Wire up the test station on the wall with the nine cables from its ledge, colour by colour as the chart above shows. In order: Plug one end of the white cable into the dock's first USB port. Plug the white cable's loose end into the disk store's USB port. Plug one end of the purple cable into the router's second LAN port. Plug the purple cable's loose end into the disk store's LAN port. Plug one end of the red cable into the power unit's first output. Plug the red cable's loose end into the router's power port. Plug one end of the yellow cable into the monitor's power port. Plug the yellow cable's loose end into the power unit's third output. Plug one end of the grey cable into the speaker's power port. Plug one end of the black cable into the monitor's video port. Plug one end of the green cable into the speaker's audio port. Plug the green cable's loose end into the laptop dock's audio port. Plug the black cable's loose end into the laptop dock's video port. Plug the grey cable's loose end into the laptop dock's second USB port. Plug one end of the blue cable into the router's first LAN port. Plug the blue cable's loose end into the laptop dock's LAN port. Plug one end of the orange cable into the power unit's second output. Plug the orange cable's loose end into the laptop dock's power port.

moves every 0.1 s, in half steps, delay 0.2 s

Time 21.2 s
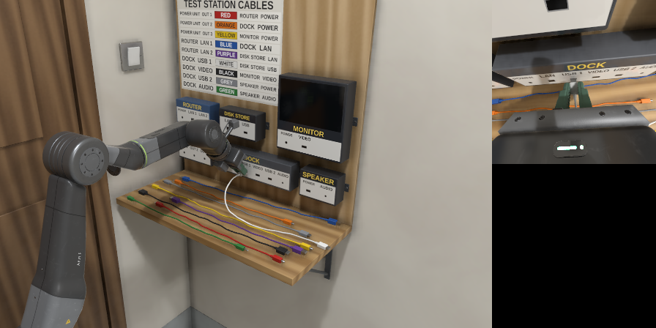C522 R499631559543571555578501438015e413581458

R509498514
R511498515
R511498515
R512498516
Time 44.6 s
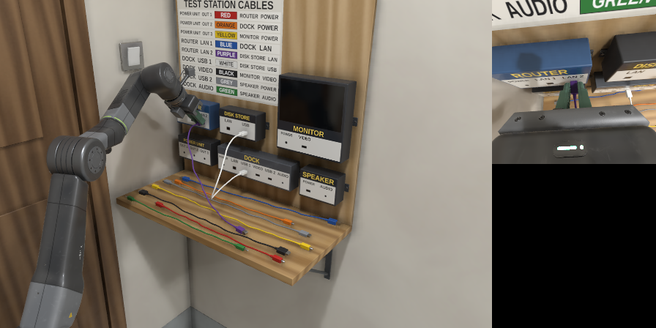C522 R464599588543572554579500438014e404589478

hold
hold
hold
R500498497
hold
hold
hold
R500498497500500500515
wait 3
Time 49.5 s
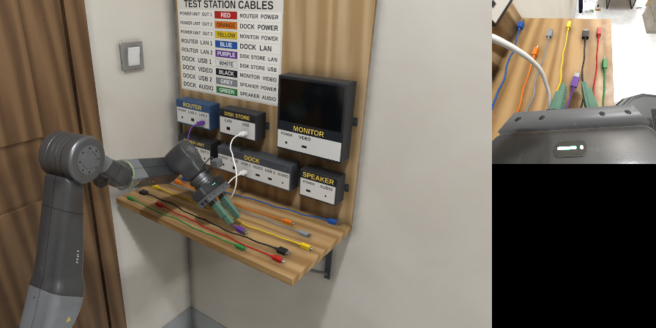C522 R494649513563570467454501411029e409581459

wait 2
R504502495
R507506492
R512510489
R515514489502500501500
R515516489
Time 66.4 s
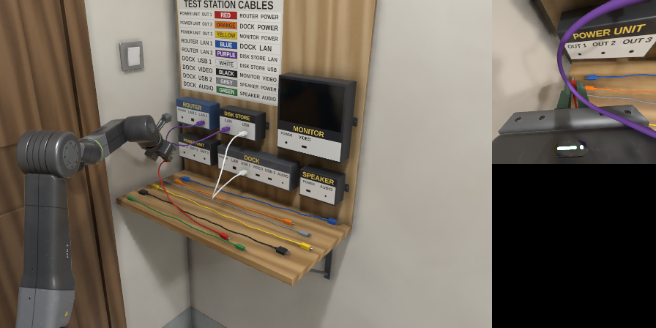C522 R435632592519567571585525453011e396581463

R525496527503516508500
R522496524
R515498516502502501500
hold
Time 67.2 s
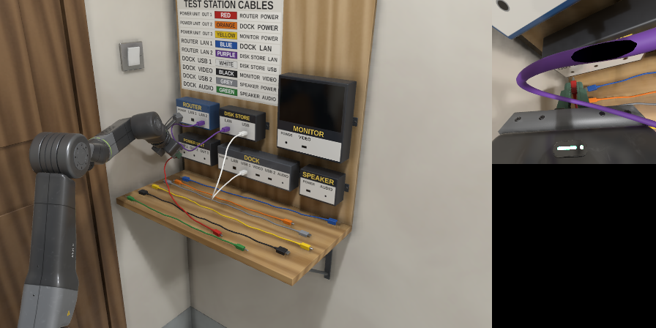C522 R442632599525567570574534442011e398584470

R501498498
R505498504
R506498508501502498500
R506498508
R506496505
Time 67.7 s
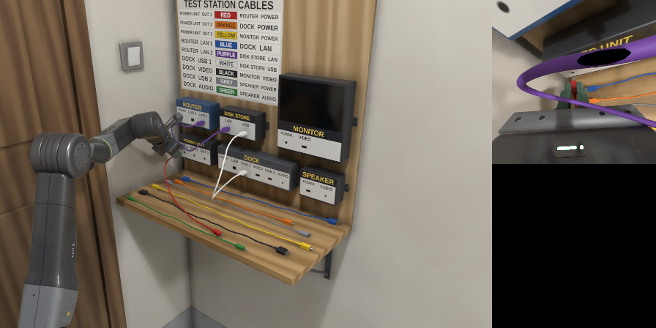C522 R442632599525567570574534442011e398584471

R506496505
R508496507
R508498507
R509498508
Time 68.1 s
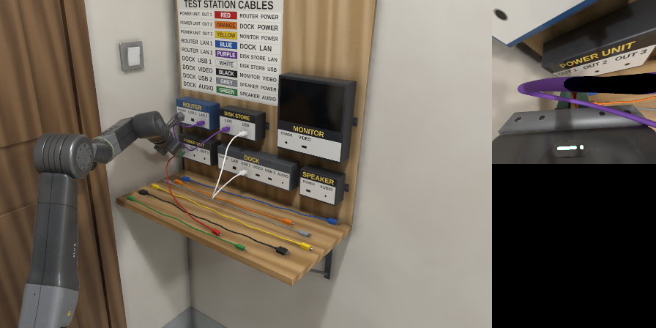C522 R443632601526566570574534441011e399585473

R509498511
R512498513
R514498515503500500500
R514498515
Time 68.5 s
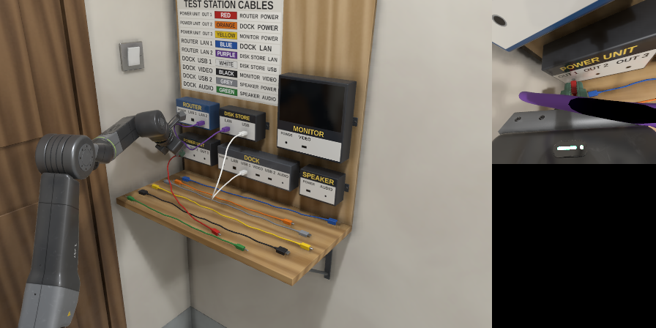C522 R444632603525567570573534441011e400587475

R501500498500500500500
R501498498503500497500
hold
hold
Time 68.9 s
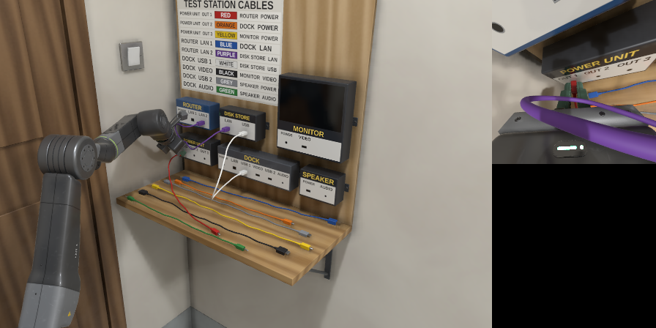C522 R445632603524568569573534441011e400587476

R503498500
hold
R500498497500500500500
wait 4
R501498498500500500510
hold
hold
hold
R500498497
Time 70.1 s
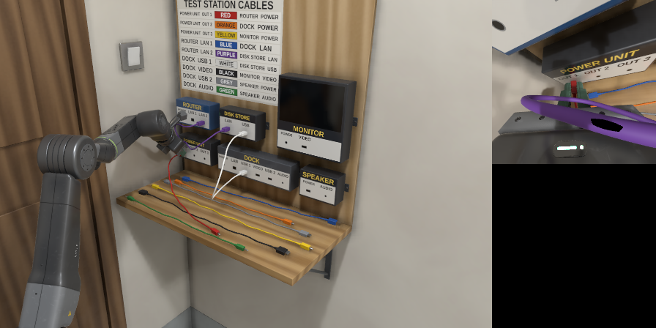C522 R445632603525567570574533441011e400587475

hold
R498492493
R496486486503502500500
R494478471503506500500
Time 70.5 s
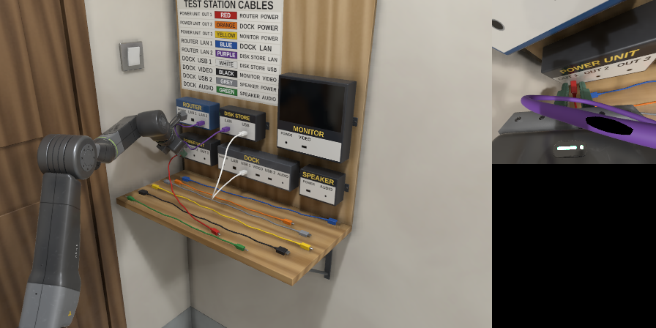C522 R445632603525567570574533441021e400586475

R488474453498512499500
R487476439494518500500
R488484429494526500500
R490492423493532499500
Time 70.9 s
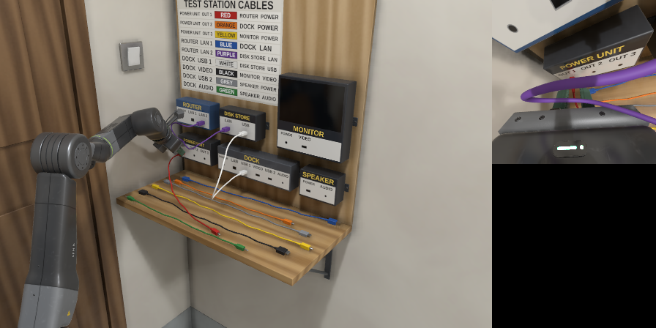C522 R443628598529567569571533438021e398583470

R490498423490536499500
R493500423490536499500
R490500423492536501500
R492500421492536501500
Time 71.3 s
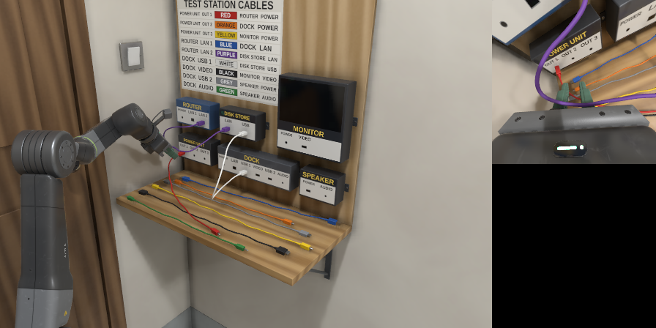C522 R441626582543570557555530422021e394579459

R493500420490536499500
R496502419490536499500
R500502421490538499500
R509506426490538499500
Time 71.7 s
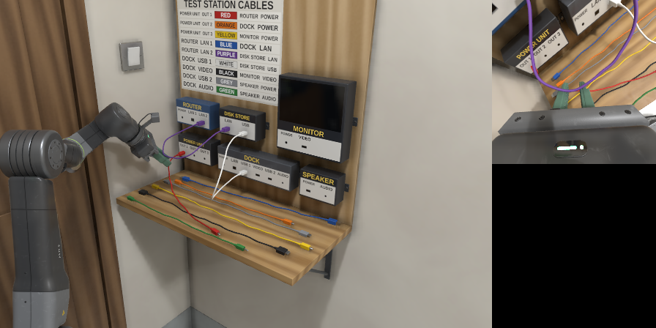C522 R439626565556573540533524409021e392577452

R518512434490536499500
R528518440490536499500
R539522446492536501500
R543524447492536501500
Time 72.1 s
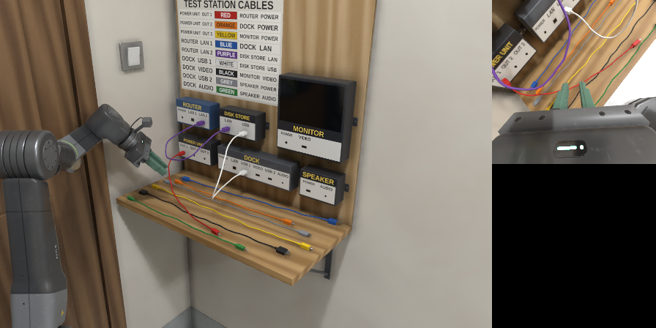C522 R440628550564574518507518402021e391576449

R544524443490536499500
R541524438490536499500
R536524431490536499500
R535524427492536501500
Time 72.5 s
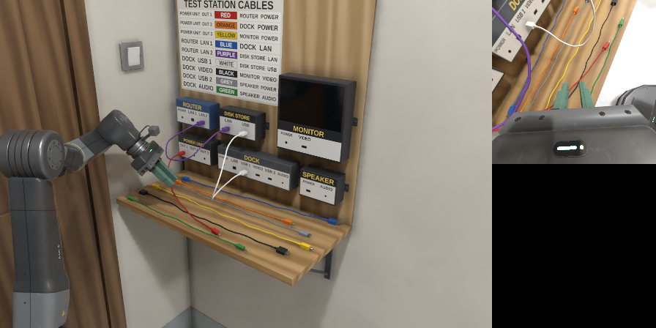C522 R449633538566575496481512403021e393576451

R533524425493536499500
R536522431491536498500
R541524438490536499500
R549528450492530501500
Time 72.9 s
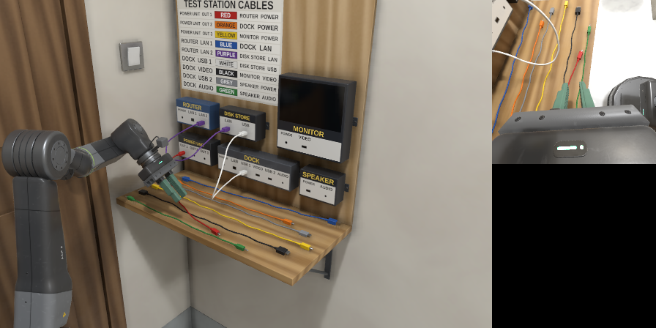C522 R457639520561573471452506412021e396577452

R557530459494524500500
R556532472496516499500
R553528485
R542520494500502500500
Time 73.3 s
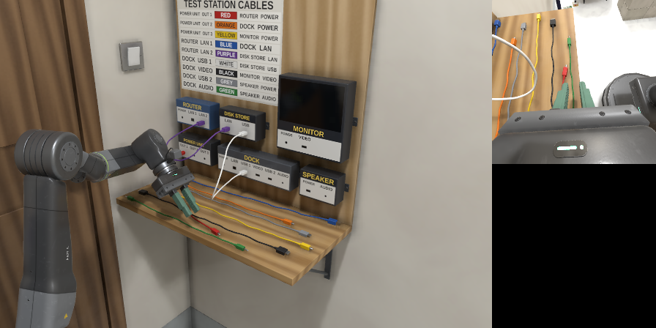C522 R468645510553572455435501424021e402579457

R528512501
R514504502
R504500501
hold
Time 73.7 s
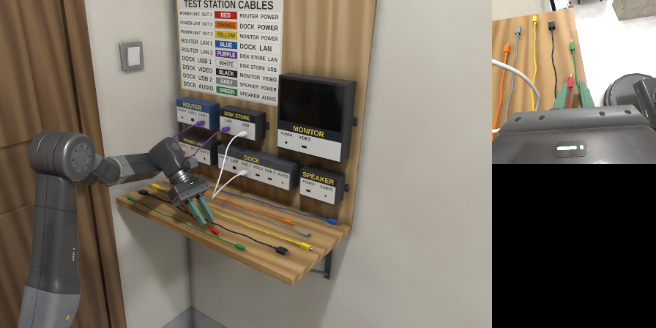C522 R476649509552571454433501426021e404580460

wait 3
R504502495
R510506495498500499500
R512512495
R512514492
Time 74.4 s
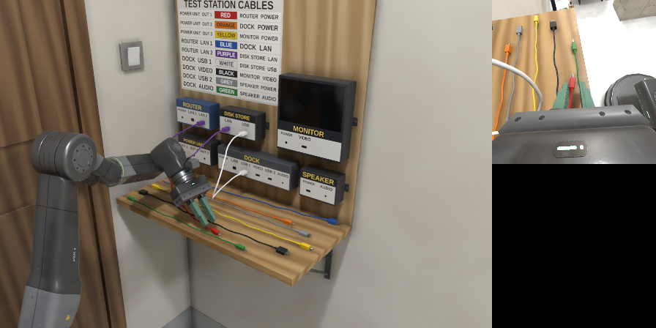C522 R477650509553571454434501425021e405580460

R511514491
R507512492
R504508495
R501504496
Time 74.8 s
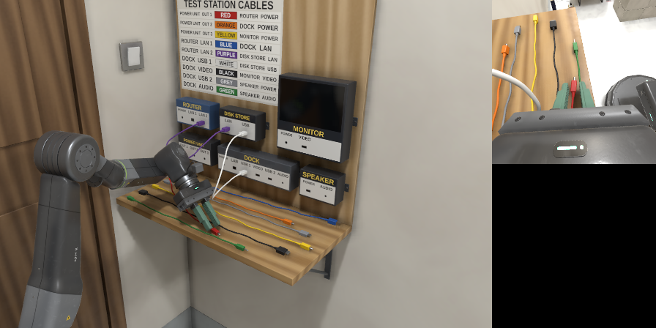C522 R480653508553571453434500425021e406581461

R500502497
hold
R501500498500500500479
hold
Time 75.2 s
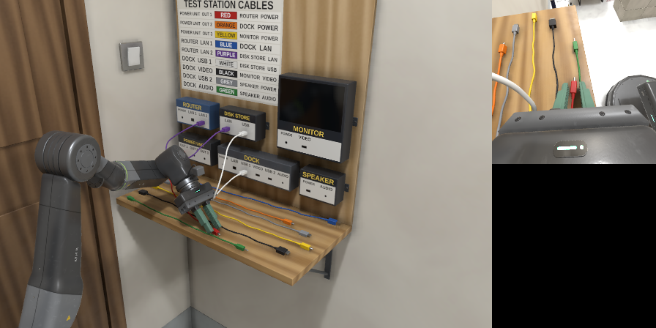C522 R480654508553571453434500425021e406581461

hold
hold
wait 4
R496488502
R489476506500496500500
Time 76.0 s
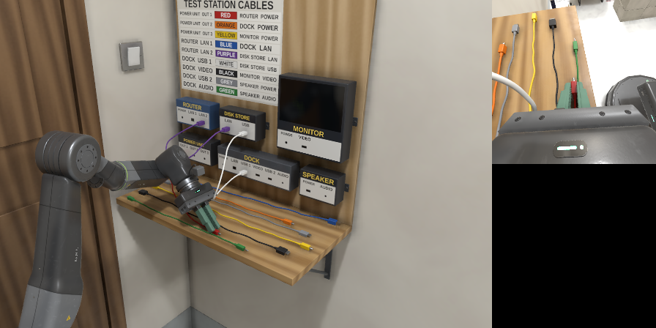C522 R480654508553571453434500425011e407581461

R476458516503490500500
R461446527506482500500
R447440539507474501500
R438442547507468501500
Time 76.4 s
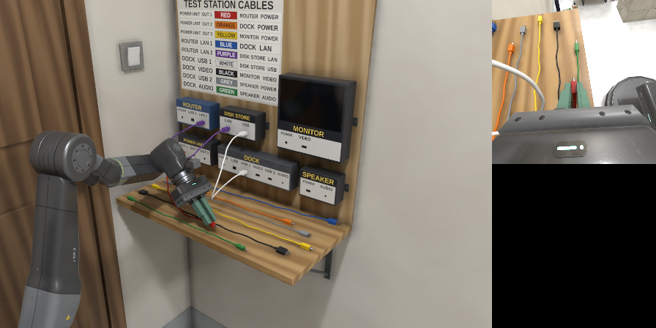C522 R475646512556571458439502421011e403579458

R433444550507464501500
R433444550510464501500
R433442550510464501500
R433442550509464502500
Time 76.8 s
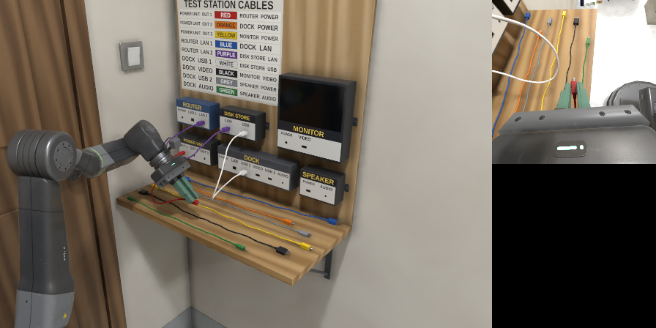C522 R463636521564573475459506409011e398577452

R431444552509464502500
R431444552510464501500
R433444550510462501500
R435442550509462502500
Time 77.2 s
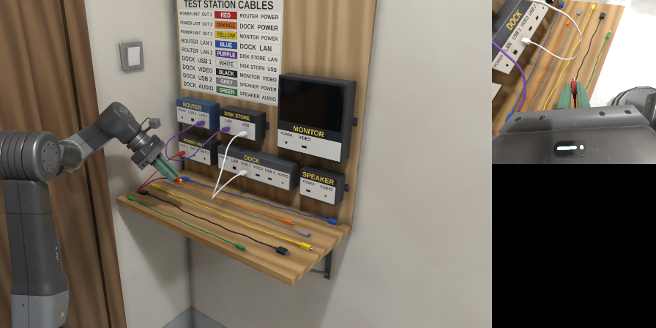C522 R448623533567575498484512402011e393575445

R438442547509464502500
R442444545510464501500
R449446543510464501500
R458448543510464501500
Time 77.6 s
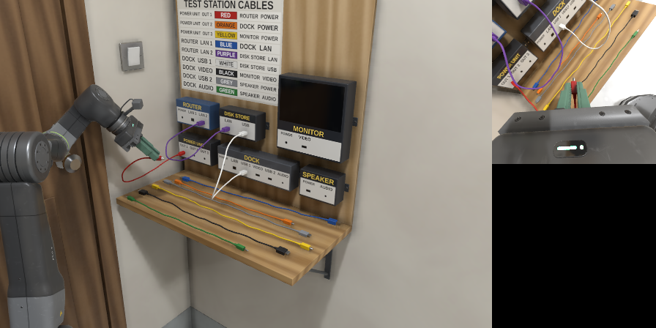C522 R433609545563574524515519403011e390574441

R474458554509464502500
R489470570509464502500
R505484589510464501500
R514490600510464501500
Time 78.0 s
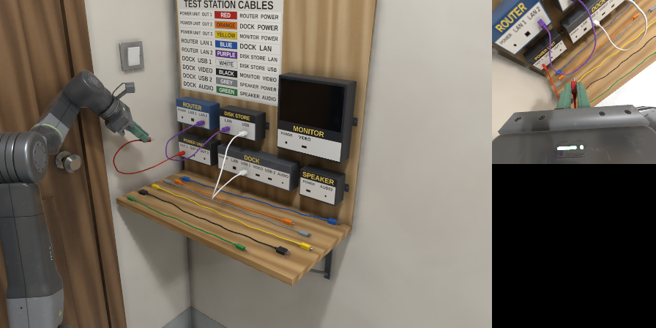C522 R426601558552573544540525412011e390574442

R519494604510464501500
R524496603510464501500
R534496595510466501500
R543498588508470499500
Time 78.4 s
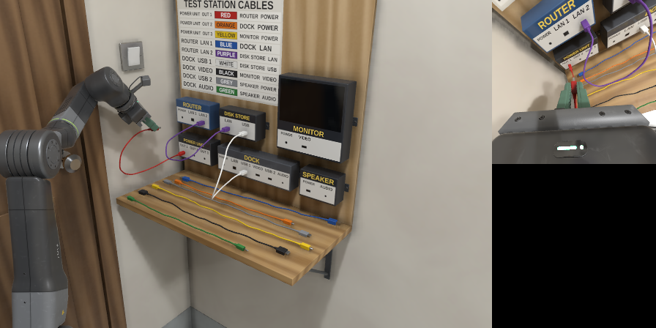C522 R429599577540570559559530425011e391577452

R546498572506476500500
R544500557504484501500
R531498535
R517498520
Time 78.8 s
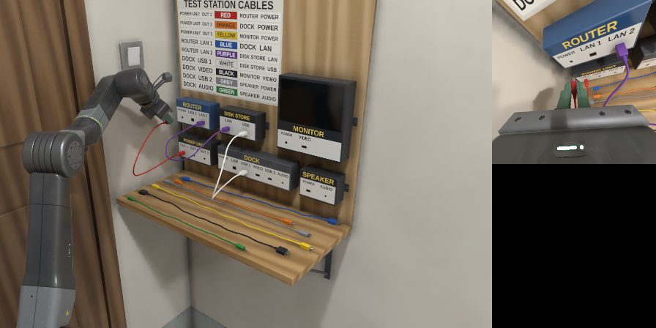C522 R438599595527567569573533440011e396582467

R508496507
hold
hold
hold
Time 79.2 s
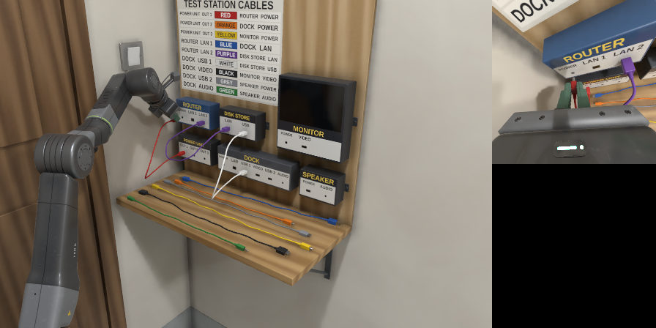C522 R442599599525567570574534441011e399586474

hold
hold
R501498498
R505496504
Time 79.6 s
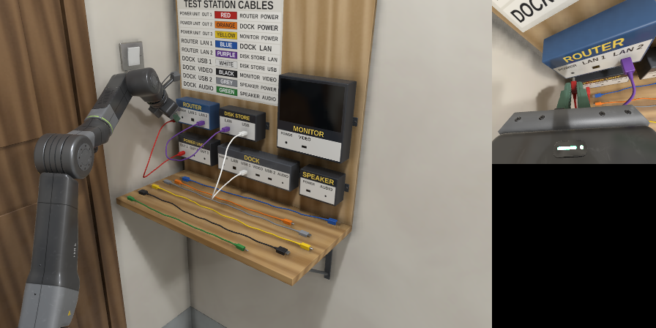C522 R442599599525567570574534441011e399586474

R506494505502498501500
R506496505
R506496505
R508498507
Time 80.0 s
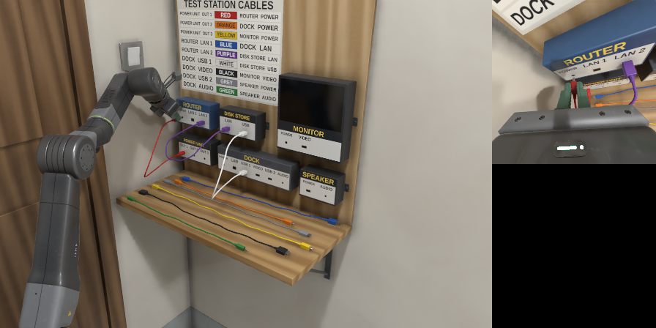C522 R443599600524566571574534442011e399587475

R508498507
R509496508
R511498509
R512498511
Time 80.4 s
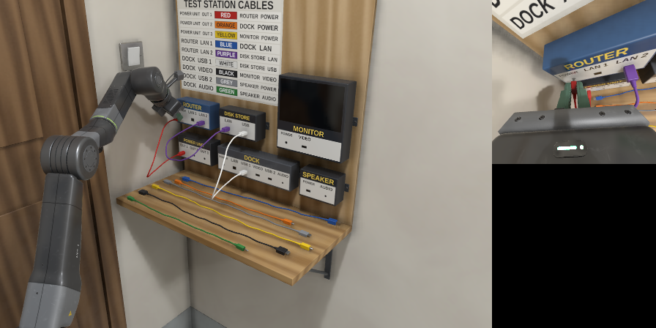C522 R444599602524567570574534442011e400589479

R512498513
R514498515
R512498513
R501498498
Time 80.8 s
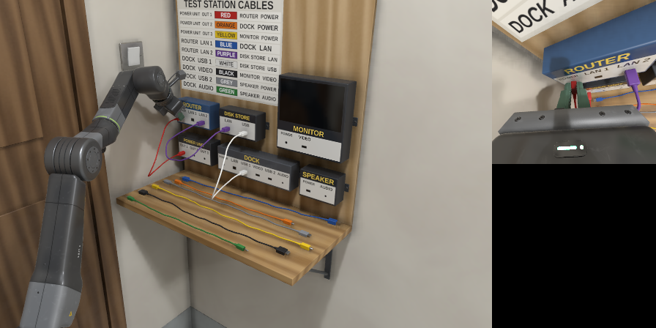C522 R445599603524568570574534442011e401590481

R501498498504502498500
hold
hold
hold
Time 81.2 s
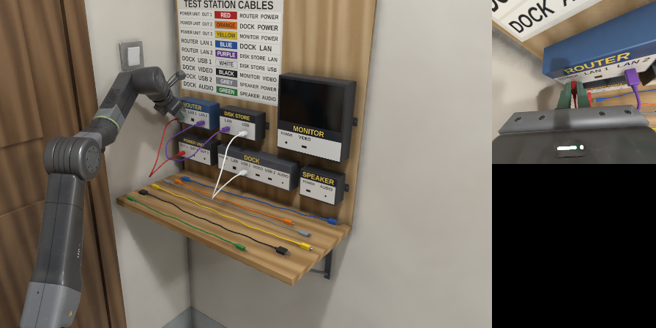C522 R445599603524567570574534442011e401589480

hold
R500498497500500500500
hold
hold
hold
R500498497500500500510
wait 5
